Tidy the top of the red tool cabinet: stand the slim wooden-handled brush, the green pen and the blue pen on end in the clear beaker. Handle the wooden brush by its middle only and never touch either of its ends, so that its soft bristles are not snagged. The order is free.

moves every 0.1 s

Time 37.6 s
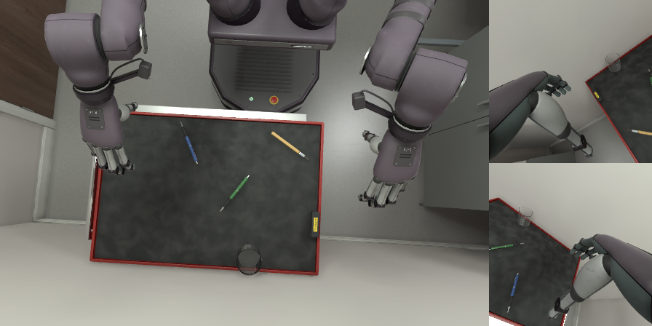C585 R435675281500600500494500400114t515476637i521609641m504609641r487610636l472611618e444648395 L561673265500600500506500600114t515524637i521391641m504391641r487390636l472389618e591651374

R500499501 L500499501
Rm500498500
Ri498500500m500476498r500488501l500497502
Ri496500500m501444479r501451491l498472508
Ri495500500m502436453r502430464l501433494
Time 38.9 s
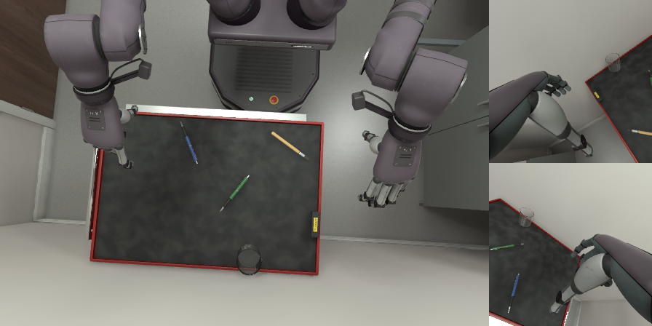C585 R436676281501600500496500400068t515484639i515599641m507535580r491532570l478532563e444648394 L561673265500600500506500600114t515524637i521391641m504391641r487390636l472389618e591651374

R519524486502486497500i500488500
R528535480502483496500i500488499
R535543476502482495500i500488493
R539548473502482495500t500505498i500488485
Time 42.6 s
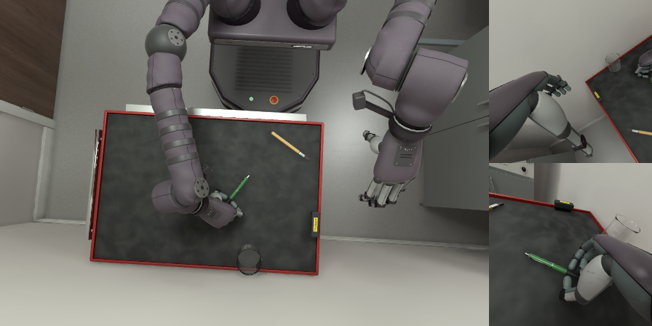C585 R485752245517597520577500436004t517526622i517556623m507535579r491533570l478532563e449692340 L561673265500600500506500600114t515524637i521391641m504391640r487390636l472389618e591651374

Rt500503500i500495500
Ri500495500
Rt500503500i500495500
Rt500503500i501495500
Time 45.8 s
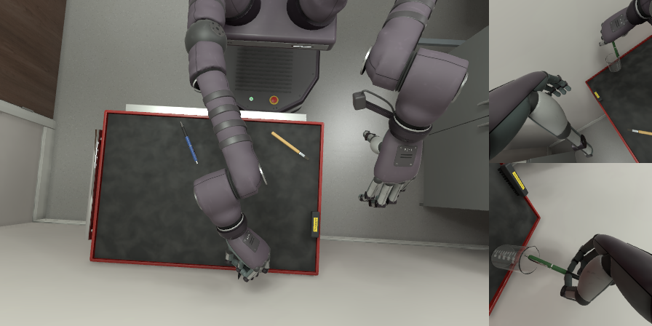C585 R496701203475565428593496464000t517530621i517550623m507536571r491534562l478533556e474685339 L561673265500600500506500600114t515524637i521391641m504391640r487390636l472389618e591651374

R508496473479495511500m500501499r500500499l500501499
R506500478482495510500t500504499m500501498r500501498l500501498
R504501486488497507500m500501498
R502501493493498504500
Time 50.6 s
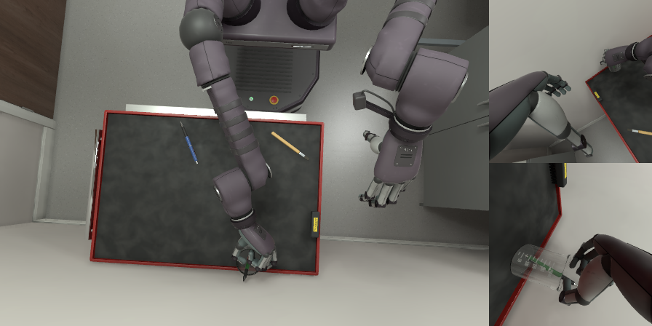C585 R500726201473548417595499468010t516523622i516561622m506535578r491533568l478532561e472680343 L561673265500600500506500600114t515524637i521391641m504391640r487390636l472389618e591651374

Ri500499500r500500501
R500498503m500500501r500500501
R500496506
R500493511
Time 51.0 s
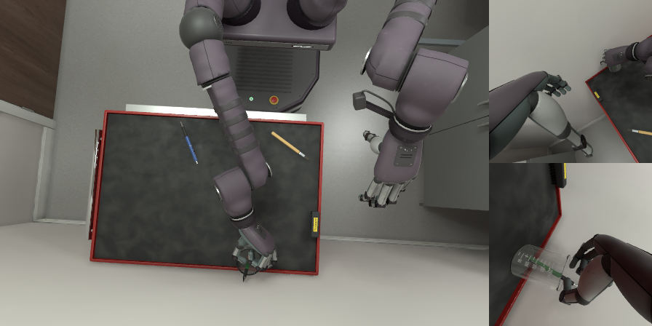C585 R500726201473548417595499468009t516523622i516560622m507535580r491532570l478531562e472679343 L561673265500600500506500600114t515524637i521391641m504391640r487390636l472389618e591651374

R498491522501500500500
R494489533503499500500
R488491545509496500500
R481493551515493501500
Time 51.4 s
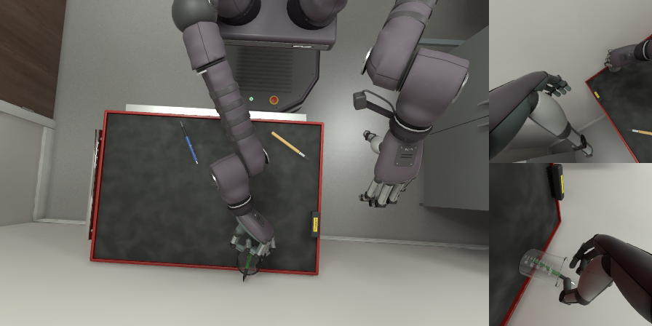C585 R498724211474552419595500470009t516523622i516560622m507535580r491532570l478531562e469671349 L562673265500600500506500600114t515524637i521391641m504391640r487390636l472389618e591651374

R476496555520490501500
R473496555522488501500
R471498556523488500500
R470500555523487500500
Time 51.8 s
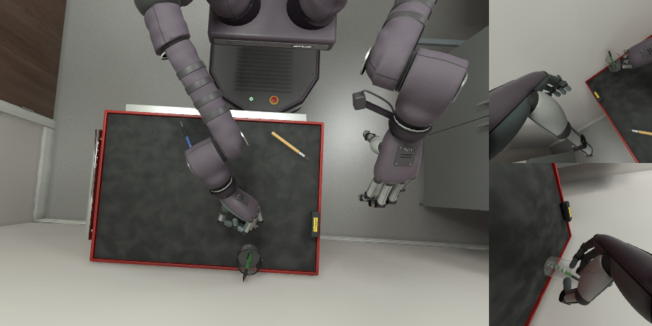C585 R490724229482569430598507482009t516523622i516560622m507535580r491532570l478531562e449668356 L561673265500600500506500600114t515524637i521391641m504391640r487390636l472389618e591651374

R469503554523487500500
R468505553523488500500
R468508551523488500500
R467509551524488500500
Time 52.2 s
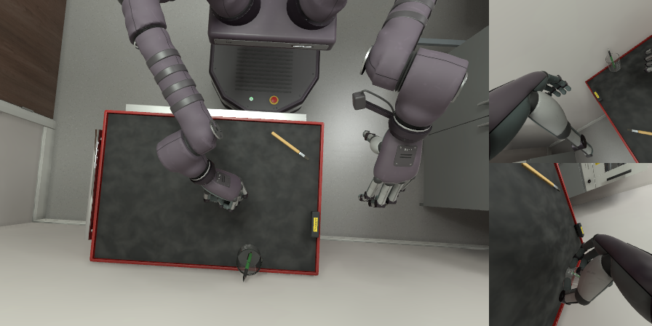C585 R481727246490584447599510497009t516523622i516560622m507535580r491532570l478531562e439668361 L561673265500600500506500600114t515524637i521391641m504391640r487390636l472389618e591651374

R467511550524488500500
R466512549524488501500
R467514549524488501500
R466516548524489501500
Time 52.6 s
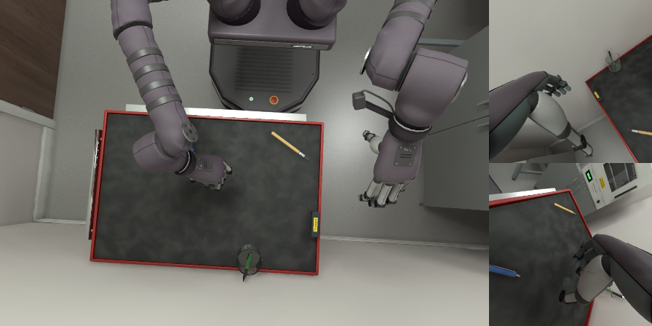C585 R471732262494595468599510513009t516523622i516560622m507535580r491532570l478531562e433670363 L561673265500600500506500600114t515524637i521391641m504391641r487390636l472389618e591651374

R467518547524489500500
R467520545523489500500
R469521541523488500500
R473522535523488501500
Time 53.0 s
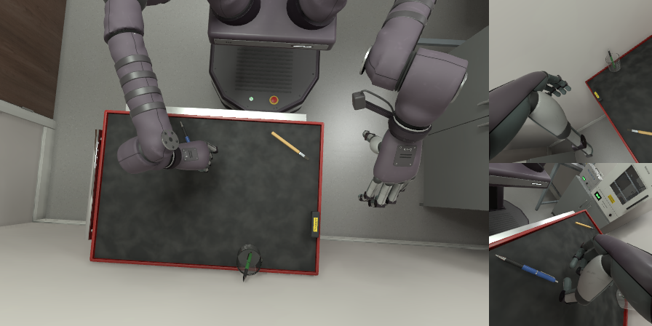C585 R461739277497600491596506527009t516523622i516560622m507535580r491532570l478531562e430674362 L561673265500600500506500600114t515524637i521391641m504391640r487390636l472389618e591651374

R480520525522489501500
R487517516519491501500
R494511508513494501500
hold
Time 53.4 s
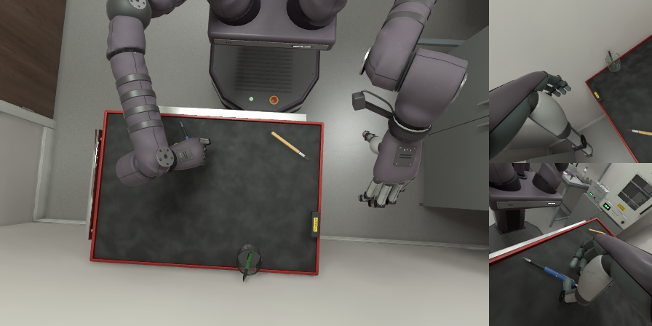C585 R457744283496599509593501536009t516523622i516560622m507535580r491532570l478531562e430681356 L561673265500600500506500600114t515524637i521391641m504391640r487390636l472389618e591651374

hold
hold
R500499501501500500500
hold
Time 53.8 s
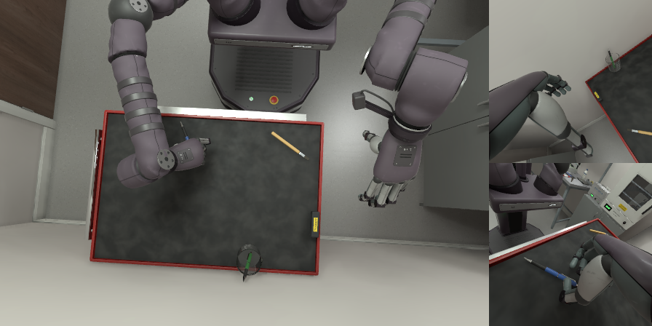C585 R456744283495599511593500537009t516523622i516560622m507535580r491532570l478531562e431682354 L561673265500600500506500600114t515524637i521391641m504391640r487390636l472389618e591651374

R500499501
hold
R500500501
R500505501
R499511501
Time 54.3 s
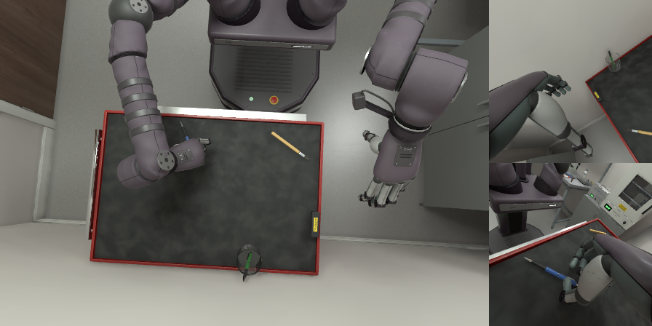C585 R456745283495599512593500537009t516523622i516560622m507535580r491532570l478531562e431682354 L561673265500600500506500600114t515524637i521391641m504391640r487390636l472389618e591651374

R499518501
R500521501499499500500
R500519501
R501514501
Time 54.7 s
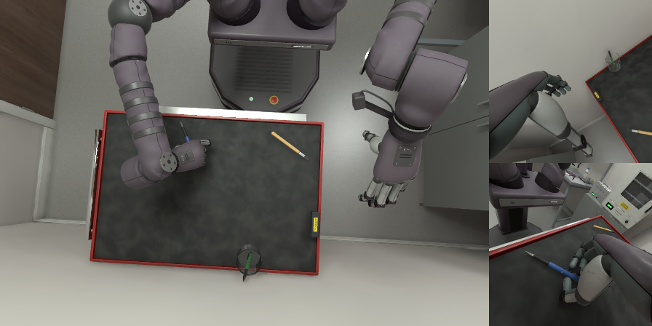C585 R456751283495599511593500537009t516523622i516560622m507535580r491532570l478531562e430684354 L561673265500600500506500600114t515524637i521391641m504391640r487390636l472389618e591651374

R501508501
R501504501
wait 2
Rt500505500i500495500
R501500501
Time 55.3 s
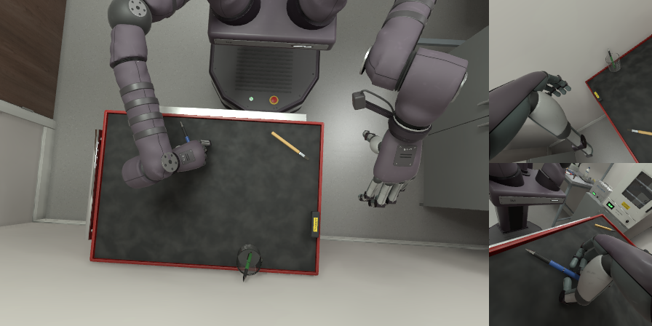C585 R456752283495599511593500538008t516524621i516559622m507535579r491532570l478531562e429684353 L561673265500600500506500600114t515524637i521391641m504391640r487390636l472389618e591651374

hold
R500500501i500496501
Ri500496501
Rt500502500i500495500
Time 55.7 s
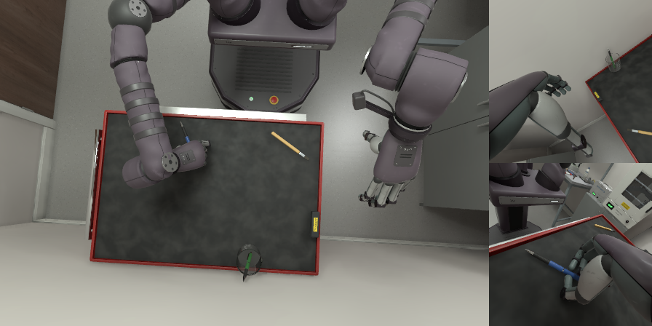C585 R457752283495599511593500538001t516528621i517555623m507535579r491532570l478531562e429684353 L561673265500600500506500600114t515524637i521391641m504391641r487390636l472389618e591651374

Rt501503500i501495500
Rt500499500i500499500
Rt500501500i500498499m500500499r500500499l500500499
Rt500503499i500497498m500500496r500500496l500500497
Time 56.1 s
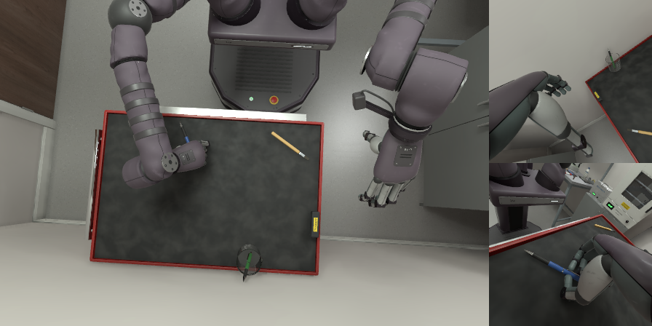C585 R456752283495599511593500538000t516529621i517553623m507535579r491532570l478531562e429684353 L561673265500600500506500600114t515524637i521391641m504391640r487390636l472389618e591651374

hold
R500500501t501503499i501496499m500500496r500500496l500501497
R501499501m500500496r500501496l500501497
R501494500t500503500m500500496l500501497
